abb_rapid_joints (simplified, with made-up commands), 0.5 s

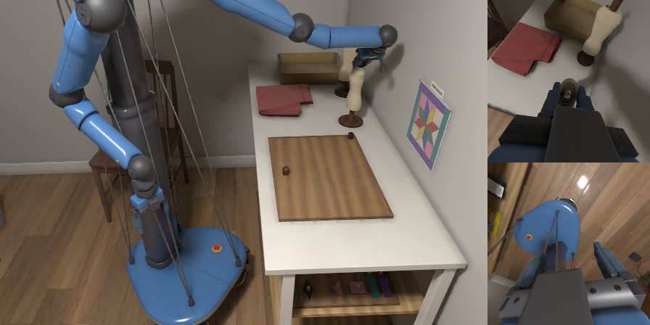R joints 2 -48 108 0 -60 13, 92 -216 772, 0 0 -100, -27 -96 0, 94. L joints 34 55 34 -45 -95 96, 505 684 1077, -47 53 -71, 75 66 0, 34. Torso joints 793. Base. Camera 839 -885 1683, -41 70 -58, 88 48 -3
T_ROB_R: MoveAbsJ [2.3,-47.9,107.9,0.0,-60.0,13.2], v10, fine, tool0;
T_ROB_R: g_MoveTo 94.0;
T_ROB_L: MoveAbsJ [33.5,55.2,33.5,-44.5,-94.8,96.4], v10, fine, tool0;
T_ROB_L: g_MoveTo 33.7;
Set_torso [792.8];
Set_base [0.0,0.0,0.0];

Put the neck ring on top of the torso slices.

T_ROB_R: MoveAbsJ [2.6,-47.9,107.9,0.0,-60.0,12.9], v10, fine, tool0;
T_ROB_L: MoveAbsJ [33.5,55.1,33.8,-44.5,-94.9,96.3], v10, fine, tool0;
T_ROB_L: g_MoveTo 48.7;
Set_base [-0.1,0.0,0.0];
